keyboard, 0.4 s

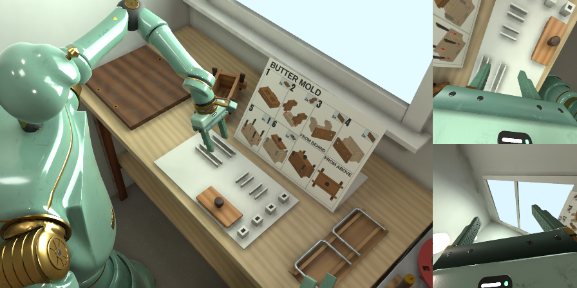R 182 696 285, 43 -61 67, 51 77 38, 110. L 10 959 839, 25 94 -21, -62 -1 -79, 60. Base. Camera 1079, 1 76 65, 100 -1 0

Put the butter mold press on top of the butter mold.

L> d3 f5 s106 e6
